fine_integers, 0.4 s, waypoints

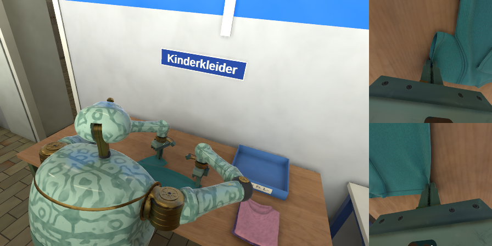R 507 -212 814, -11 0 -99, 99 1 -11, 3. L 600 83 814, -11 4 -99, -94 33 11, 3. Base. Camera -277 -437 1665, 79 33 -51, 42 -90 6
50741,-21169,81413,-21578,-21717,1218,252,60004,8289,81395,17729,-25105,-1427,329,0,0,0

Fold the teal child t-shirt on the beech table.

50583,-21231,81947,-21553,-21715,1212,170,59673,8342,82976,17708,-25053,-1465,190,32,-59,8
